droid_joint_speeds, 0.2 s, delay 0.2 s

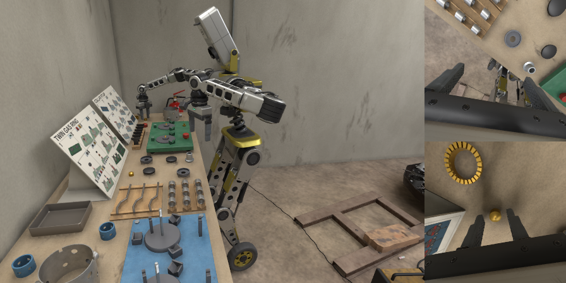R joints 92 66 -117 57 -74 69 -137, 452 -561 24, 0 0 -100, -82 -57 0, 42. L joints 102 84 -83 134 -76 102 -113, 290 310 205, 0 0 -100, 27 -96 0, 110. Torso joints 429. Base. Camera 546 1205 571, -30 -87 -40, -95 33 1

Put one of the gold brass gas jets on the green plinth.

[-0.02, -0.01, 0.00, -0.02, 0.01, -0.01, -0.01, 0.62, 0.00, 0.00, 0.00, 0.00, 0.00, 0.00, 0.00, 0.00, 0.000, 0.000, 0.000, 0.00]
